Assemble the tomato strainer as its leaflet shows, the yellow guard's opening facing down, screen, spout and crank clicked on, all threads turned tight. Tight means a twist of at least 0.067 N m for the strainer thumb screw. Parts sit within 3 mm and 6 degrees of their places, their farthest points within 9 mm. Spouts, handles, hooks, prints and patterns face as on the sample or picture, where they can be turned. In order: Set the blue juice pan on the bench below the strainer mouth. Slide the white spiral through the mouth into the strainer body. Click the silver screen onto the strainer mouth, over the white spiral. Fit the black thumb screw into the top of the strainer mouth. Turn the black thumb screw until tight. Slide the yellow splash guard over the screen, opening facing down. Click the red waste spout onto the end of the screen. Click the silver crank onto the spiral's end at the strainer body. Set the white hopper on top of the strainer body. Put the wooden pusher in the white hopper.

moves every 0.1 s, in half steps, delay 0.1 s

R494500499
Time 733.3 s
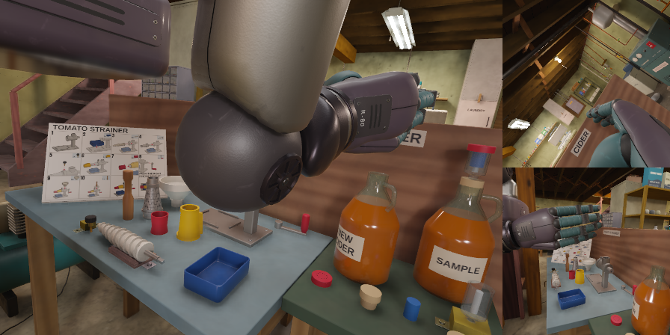C512 R531489337514483598598488484096t515488623i521606624m504606625r487607622l472604602e504422261

hold
Ri501500500r500489501l500498501
Ri502500500m501500500r500458494l502476507
Ri502500500m502500500r502437467l506446496
Rm502500500r503450448l507440468
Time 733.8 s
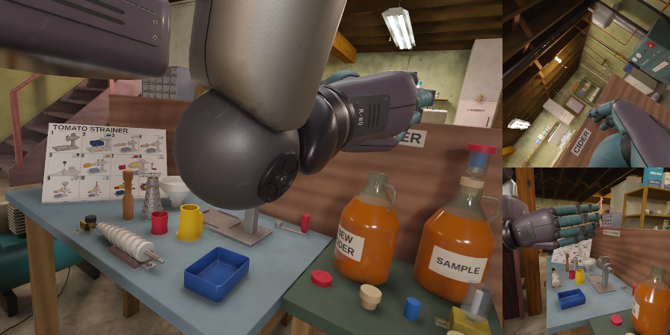C512 R530489337514483598598488484096t515488623i522605624m504606625r487589622l472597606e504422261

Rl505463455
Rr501497480l501490465
Rl500500486
Rr500501495l500501494
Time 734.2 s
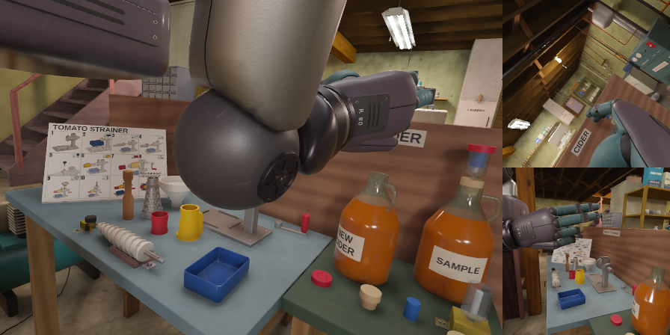C512 R530489337514483598598488484096t515488623i523606624m506606625r490539571l479538566e504422261

R496508501497498502500
R491516508496492508500r500500498
R486528514488486515500r500500499
R481538522484480523500
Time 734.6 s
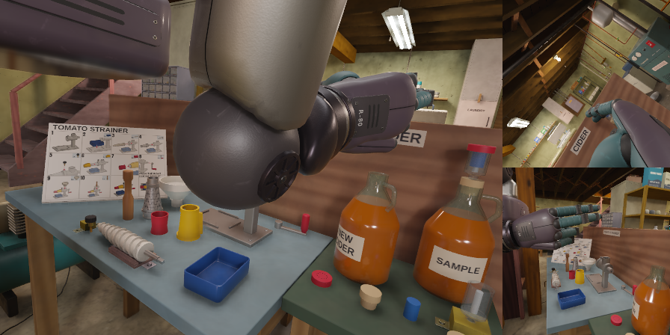C512 R530489338513484598598489485096t515488623i523606624m506606625r490540566l479539560e504422262

R477544527480476528500
R476546528477474530500
R477546527475474531500
R477544527473474532500
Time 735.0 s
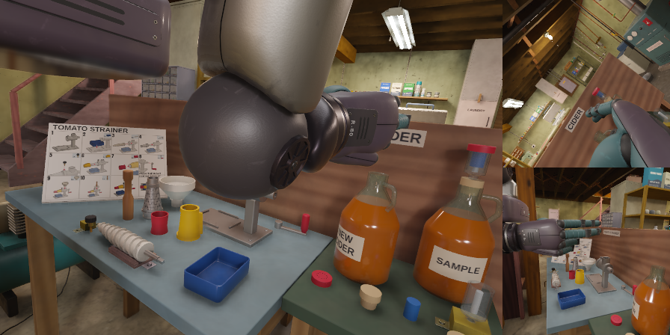C512 R527496342503494600600501497096t515488623i523606624m506606625r490540566l479539560e507418267

R479540526473474532500
R481538525472474530500
R484532520474478527500
R488526515478482522500
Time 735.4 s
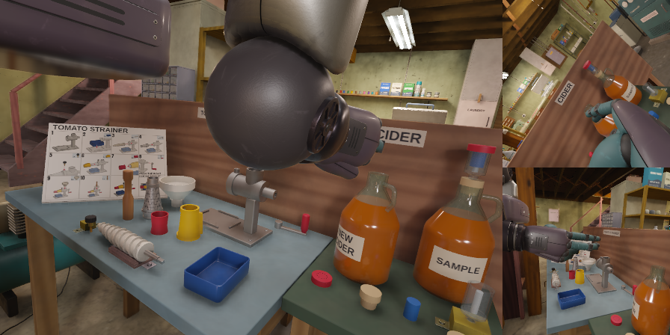C512 R523503347489507599598519510096t515488623i523606624m506606625r490540566l479539560e510412275

R491518508
hold
R496506501497498502500
hold
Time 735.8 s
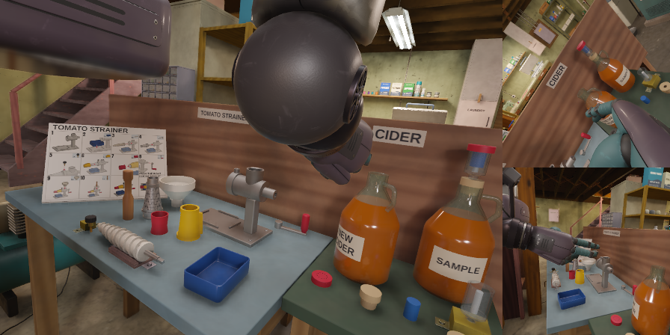C512 R522506349480515597595529515096t515488623i523606624m506606625r490540566l479539560e511407281

hold
hold
R498502497
hold
R496504493
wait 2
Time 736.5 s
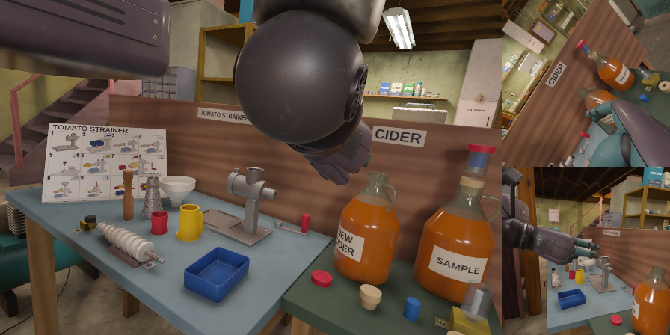C512 R522506349480515597594529515096t515488623i523606624m506606625r490540566l479539560e511407281

hold
hold
R492514506492496506500
R486526514486492512500
R479540523476488518500
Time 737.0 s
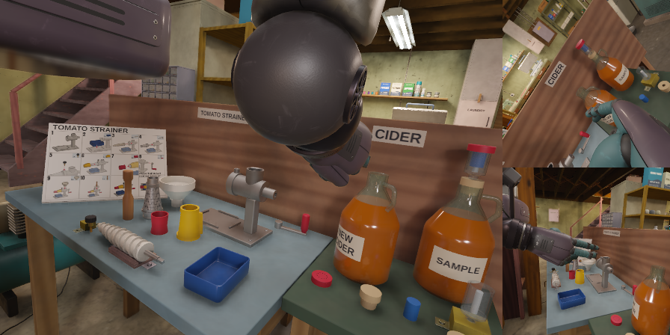C512 R521507349480516597594530515096t515488623i523606624m506606625r490540566l479539560e511407281

R476548528468484524500
R477550530463482527500
R477548530460482527500
R477544527457482526500
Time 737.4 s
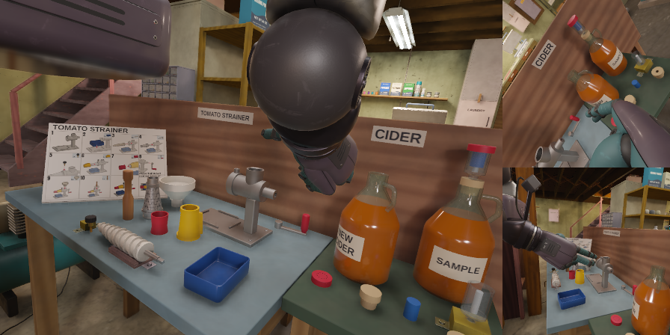C512 R518514353470526592589543517096t515488623i523606624m506606625r490540566l479539560e513404290

R477542527456484524500
R479540526453486524500
R479538526453486519500
R481538525452486518500
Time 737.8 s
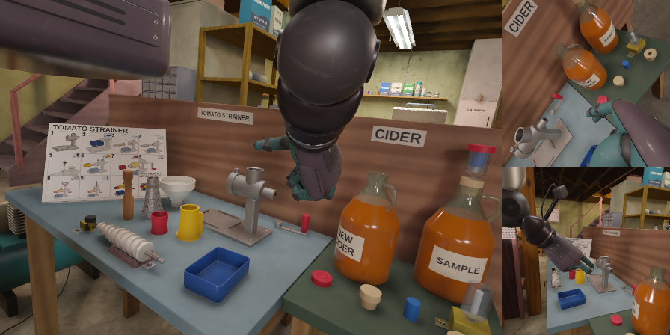C512 R515521357458541581580558513096t515488623i523606624m506606625r490540566l479539560e513398303

R481538525451488516500
R481538525449488514500
R479540526448490513500
R476540525448490508500
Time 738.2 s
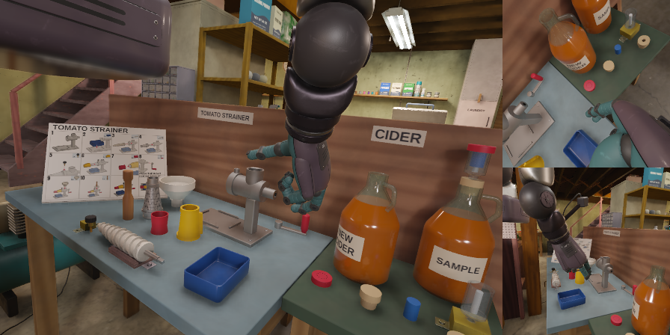C512 R511527361448555565573568502096t515488623i523606624m506606625r490540566l479539560e511393318

R473542525447490507500
R473542525446492502500
R475542524448494498500
R476542525448494494500
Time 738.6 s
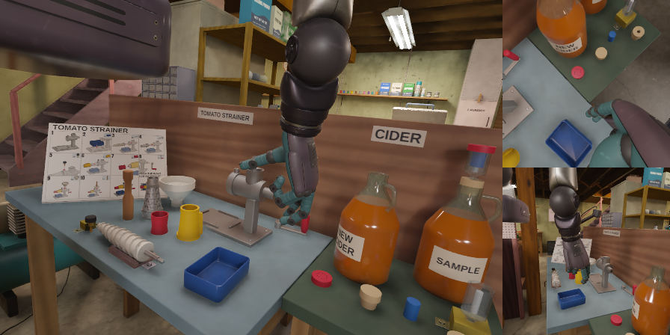C512 R508533365441568545570570486096t515488623i523606624m506606625r490540566l479539560e507391336

R476544525448494491500
R476542528448494487500
R477542530450496483500
R475542531451496480500
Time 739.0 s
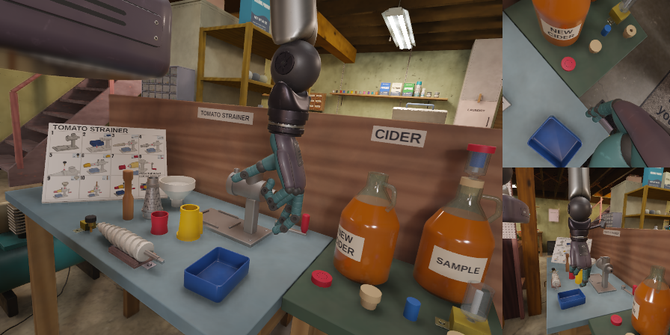C512 R505540368442579522573562470096t515488623i523606624m506606625r490540566l479539560e493395367

R475544531451496477500
R474546534453494476500
R471548536455494472500
R469550537456494469500
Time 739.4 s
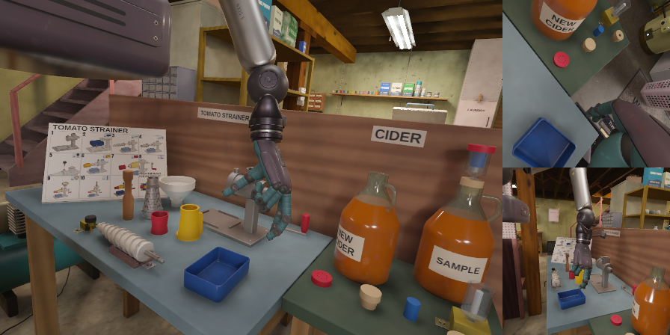C512 R502547373451587499579544457096t515488623i523606624m506606625r490540566l479539560e461411396

R467554537458494466500
R463562539460494464500
R462568537464494464500
R464572526473496470500
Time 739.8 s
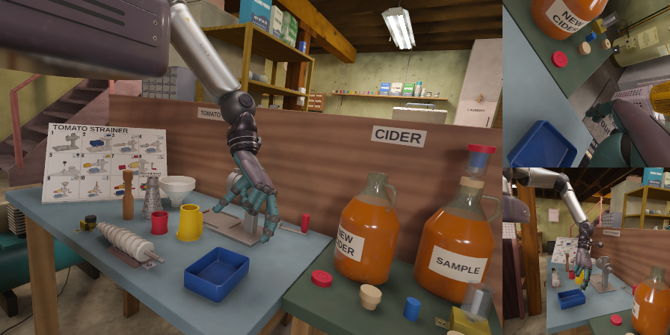C512 R498555378466591476586519452096t515488623i523606624m506606625r490540566l479539560e427436404

R470570513481496479500e436634473
R479552502489498488500e475590483
R489532498
hold
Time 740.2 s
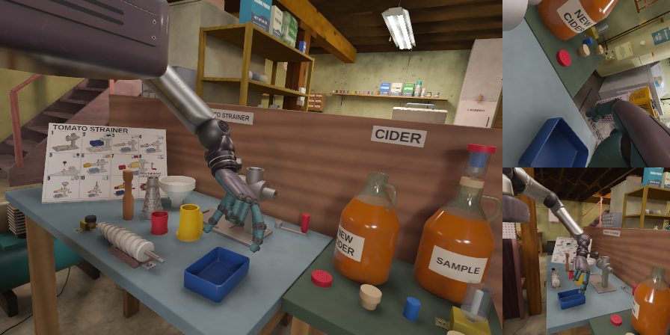C512 R493565381480591463588501453096t515488623i523606624m506606625r490540566l479539560e410456399

hold
hold
hold
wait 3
R501500497
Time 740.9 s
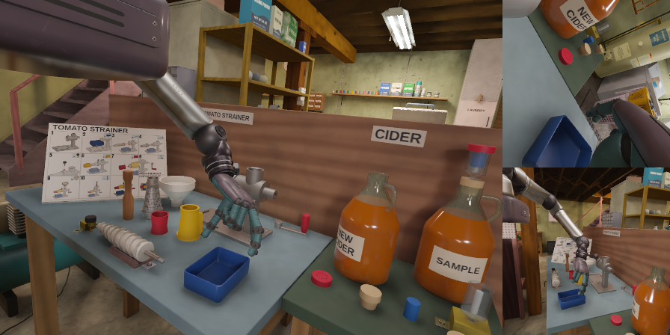C512 R493566381480591462588500453096t515488623i523606624m506606625r490540566l479539560e409458398

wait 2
R497518488
R492534477
R487550470
R486554468503500501500
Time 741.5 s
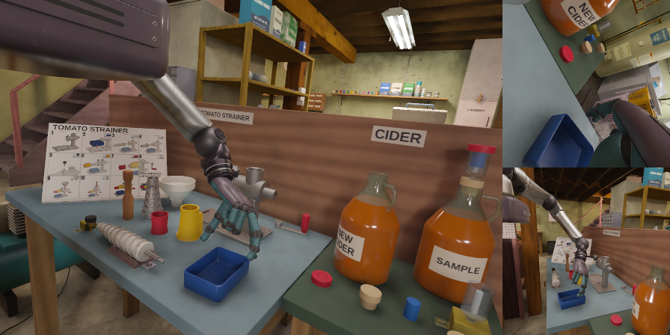C512 R492569379480591462588500453096t515488623i523606624m506606625r490540566l479539560e409459398

R486556471
R488550474
R492536481
hold
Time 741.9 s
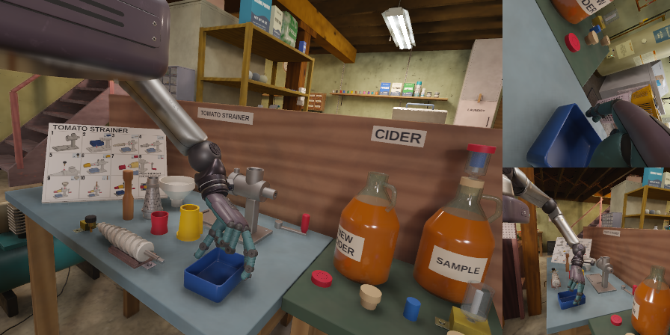C512 R490577375480591463588500453096t515488623i523606624m506606625r490540566l479539560e410465398

R498510494
Rt500505501i500493501m500495500
Ri500492501
Rt500499500i500493501m500495500
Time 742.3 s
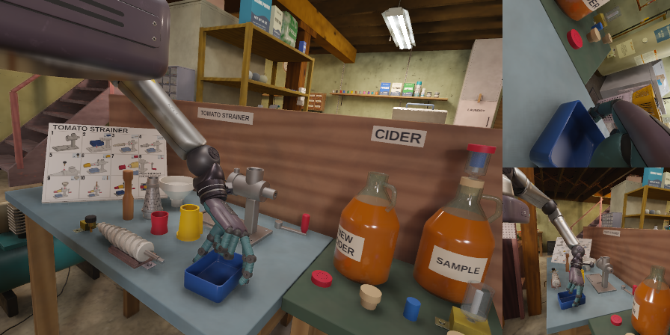C512 R490579375480591463588500453096t515490624i523601625m506604625r490540566l479539560e410466397

Ri501495500m500495500
Ri501495500m500495500
Ri500496500m500495500
Ri500495500m500495500
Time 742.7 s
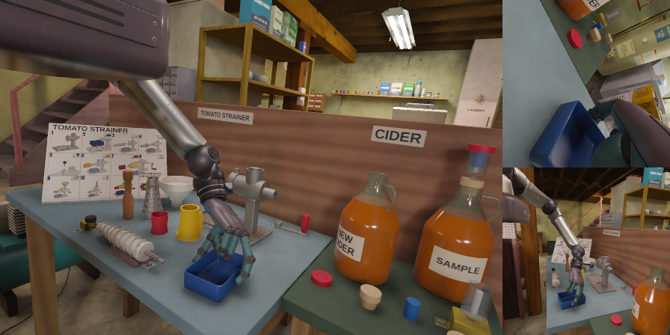C512 R490579375480591463588500453093t515488623i524594625m506597625r490540566l479539560e410466397

Ri499500500m500495500
Ri500501500m500495500
Rm500495500
Rt500510503i500497500m500498500
Rt500518504i500493501m500495500r500501498l500500498
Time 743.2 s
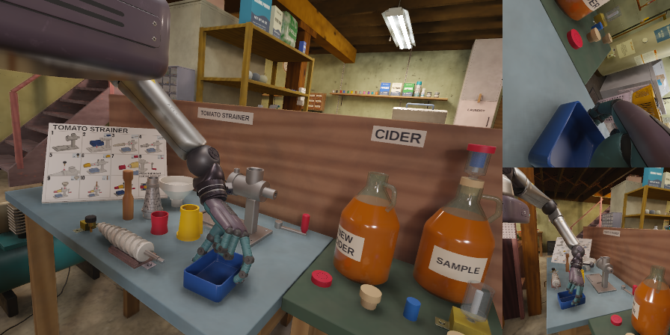C512 R490579375480591463588500453091t515487623i524593625m506592625r490540566l479539560e410466397

Rt500525504i499490500m500491499r500500497l501500497
Rt501524504i499488501m500488499r500500497
Rt500520503m500487499r500500497l501501497
Ri499487501r500500497
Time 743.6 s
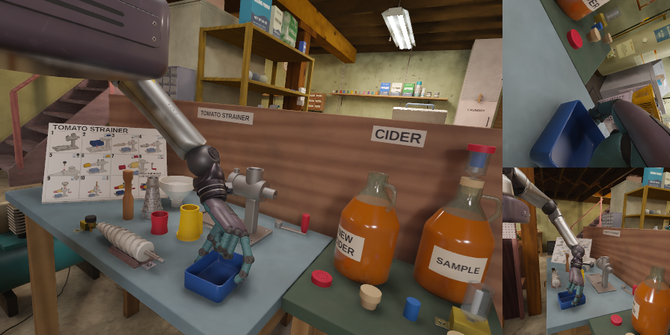C512 R490579375480591463588500453085t515493625i524593625m506593625r490540563l479539557e410466397

Rr500500497l500500498
Rr500500497l500500498
hold
Rr500501497l500501498
hold
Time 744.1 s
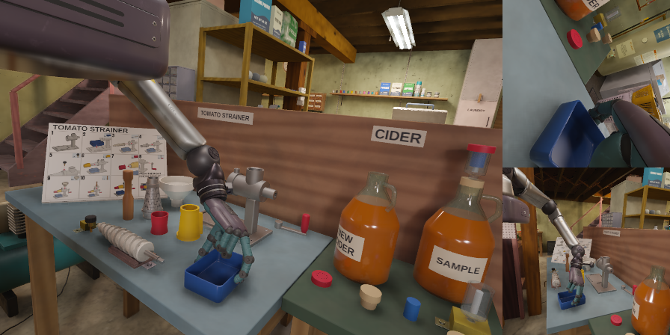C512 R490579375480591463588500453085t515493625i523593626m506593625r490540558l479540553e410466397

R501498497
R501476497t499519503r499501499l500501499
R499448498502498503500e508472509
R498414501504490509500e511428517
R499386503508482516500i500487500r500501499l500500499e518392519
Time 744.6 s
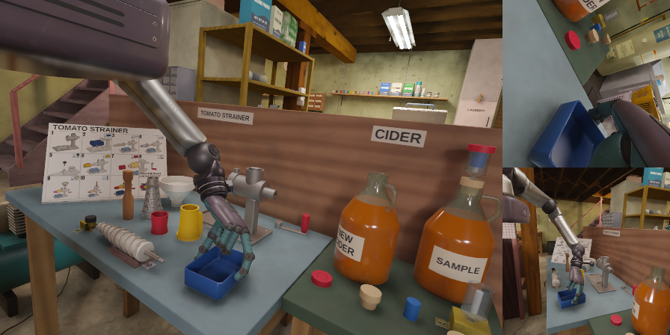C512 R490576375480591463589501453085t515493624i523593626m506593625r490542557l478542552e410464398

R501368504511472524500
R501358504513466527500
R499358506514460529500
R498362511516458528500
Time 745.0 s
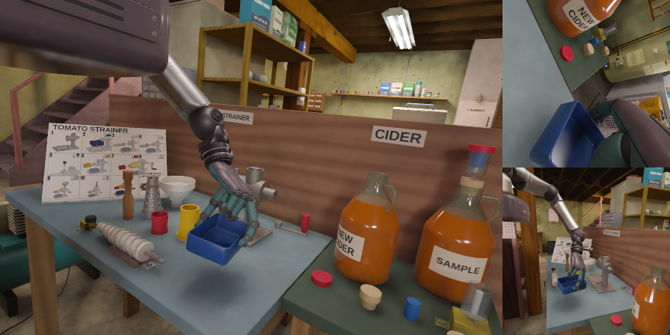C512 R490557376475590465593512465085t514492624i524592625m506593626r490542556l478542551e412442400

R496370519518456527500
R493378533518456524500
R489392553519454521500
R485406572519454518500
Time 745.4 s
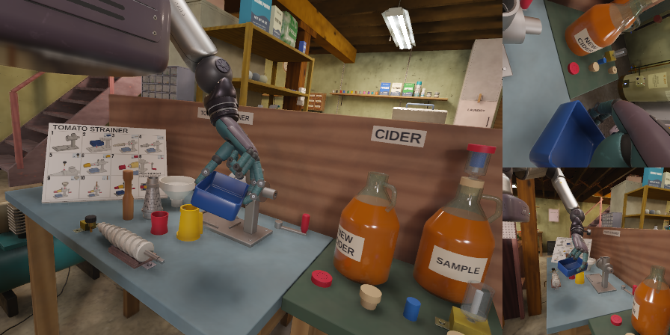C512 R489536379470589467595528488085t514492624i524592625m506593626r490542556l478542551e420411395

R480426590520452513500t501520503r500501500
R479444605521452510500
R474464616521452506500e517478482
R474476623521452503500e516496494
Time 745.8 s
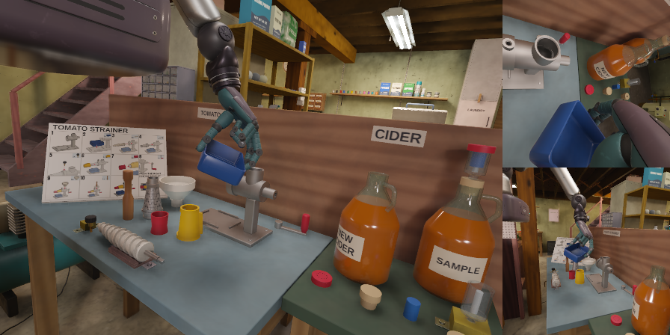C512 R487523392471590468592536516085t515493624i524592625m506593625r490543556l478542551e423394386

R471484627522452497500
R469488631522450493500
R466490638520452487500
R464496641517454482500
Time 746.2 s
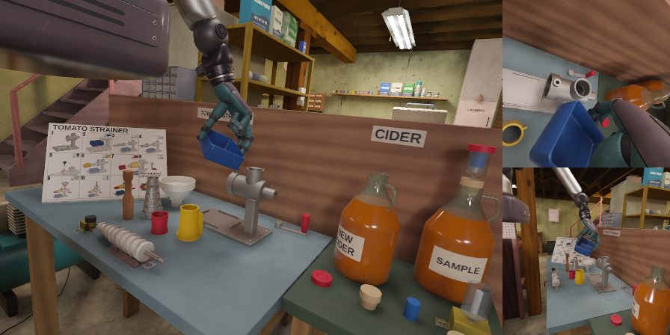C512 R483520412479593471584532543085t515493624i524592625m506593625r490543556l478542551e422391382

R464514641514456478500
R465536636512458475500t501518503i499487501
R469570616510462472500
R474602591506466470500
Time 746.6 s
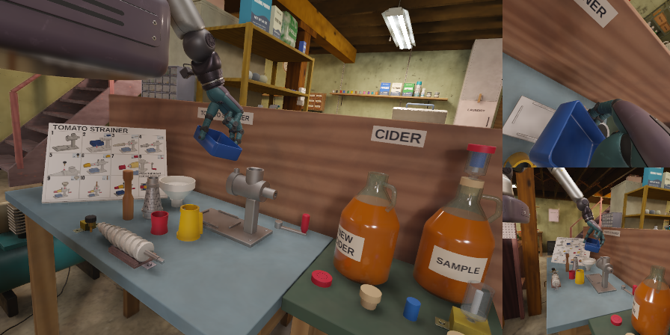C512 R478521435495597476574520564085t515493624i524592625m506593626r490543556l478542551e415397385

R479630562502472467500
R484646537499476469500
R489654519497480471500
R494658509494484473500
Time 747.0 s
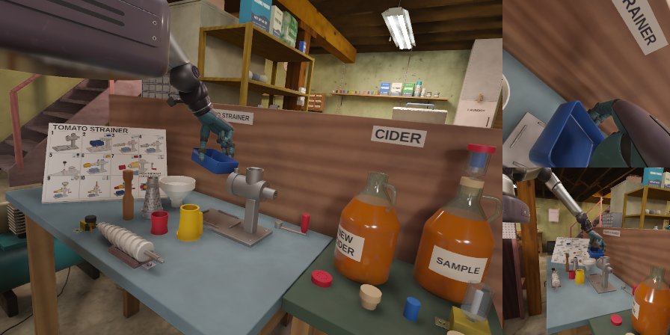C512 R476538448515596478564507576085t515493624i524592626m506593626r490543556l478542551e403420392

R504652499493486476500
R516638487494490480500
R532606476
R543572467500496493500
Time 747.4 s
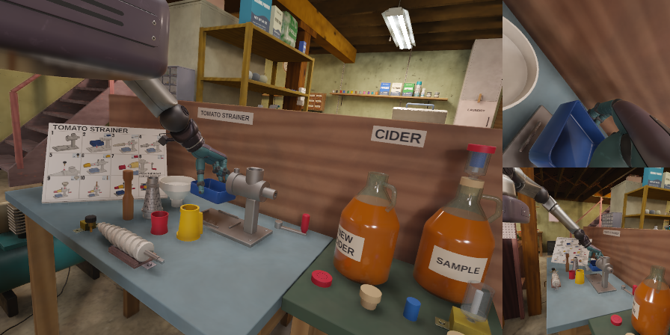C512 R476561449530592476558502581085t515493624i524592626m506593626r490543556l478542551e395451392

R536540471
hold
hold
hold
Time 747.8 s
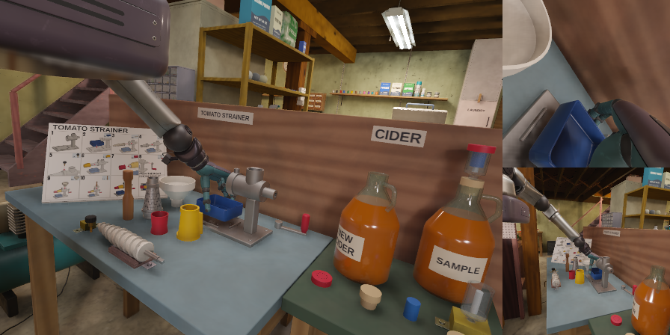C512 R482571446533591476557501582085t515493624i524592626m506593626r490543556l478542551e397460392

hold
R501500497
hold
R499506498
R497518499502500499500
R497528499503498498500
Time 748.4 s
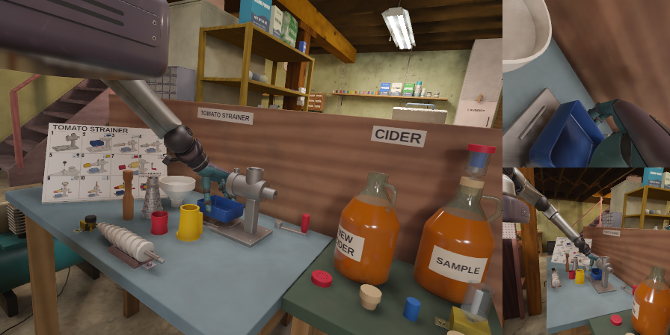C512 R482571445533591476557500582085t515493624i524592626m506593626r490543556l478542551e397460392

R497534499t499517503
R498530497
hold
hold
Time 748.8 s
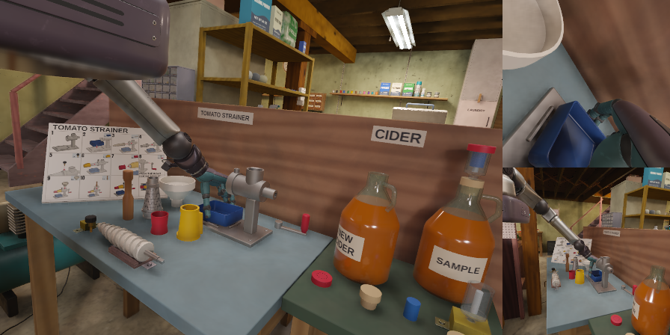C512 R482575446535591478556499583086t514491624i524592626m506592625r490543556l478542551e396466390

hold
hold
R501498494t503519503i499489500
R501488494
R501476494
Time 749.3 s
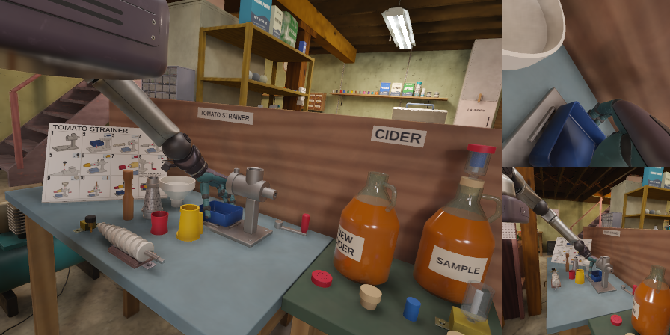C512 R482575446535591478556499583085t514492624i523591626m506592625r490543556l478542551e396466390

R501468494
hold
R499484496t499518503
hold
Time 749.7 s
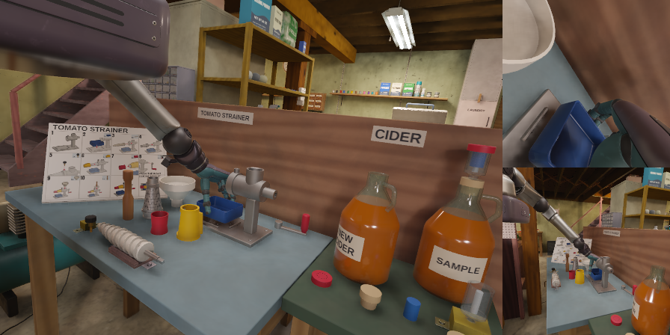C512 R482571446535591478556499583084t516492624i523592626m506592625r490543556l478542551e396462391

hold
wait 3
R499512498501500502500
R499524498502500503500t498518503i500489501m500489500
R499534498
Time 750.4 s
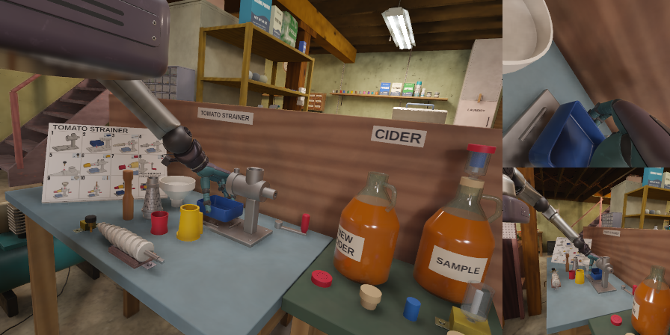C512 R482571446535591478556499583085t515492624i523592626m506592625r490543556l478542551e396462391

R498534497
R498524497
hold
R499512496
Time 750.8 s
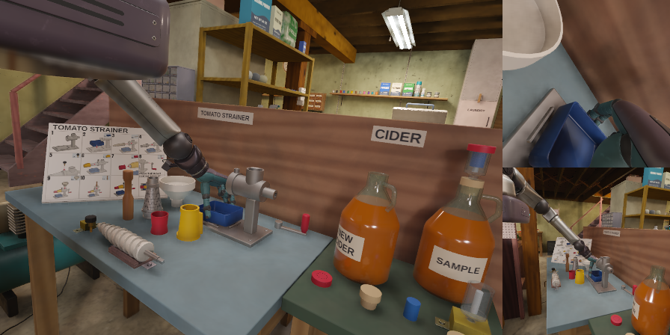C512 R482575446534592479556498583085t513491624i523591626m506592626r490543556l478542551e397465391

hold
Rt502519503i500489500
hold
R499508496
R498498494
